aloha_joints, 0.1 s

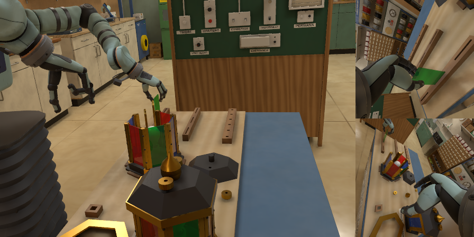R joints 146 92 -147 129 -92 33 -173, 409 -249 289, 0 0 -100, 80 60 0, 40, tips 13 3 104, 13 75 105, 5 37 62. L joints 75 73 -94 114 49 -67 88, 509 295 120, 11 31 -94, -98 19 -5, 20, tips 13 -23 104, 18 -55 105, 4 -56 105. Torso joints 289. Base. Camera 665 -912 491, -6 93 -35, 100 4 -8
[1.317, 1.267, -1.634, 1.994, 0.848, -1.173, 1.530, 0.25, 0.013, -0.023, 0.104, 0.018, -0.055, 0.105, 0.004, -0.056, 0.105, 2.543, 1.605, -2.563, 2.260, -1.598, 0.577, -3.012, 0.50, 0.013, 0.003, 0.104, 0.013, 0.075, 0.105, 0.005, 0.037, 0.062, 0.289, 0.000, 0.000, 0.000]

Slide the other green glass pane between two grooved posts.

[1.318, 1.267, -1.633, 1.994, 0.849, -1.173, 1.529, 0.22, 0.013, -0.025, 0.104, 0.018, -0.053, 0.105, 0.004, -0.053, 0.105, 2.543, 1.606, -2.563, 2.260, -1.598, 0.577, -3.012, 0.50, 0.013, 0.003, 0.105, 0.013, 0.075, 0.105, 0.005, 0.037, 0.062, 0.289, 0.000, 0.000, 0.000]
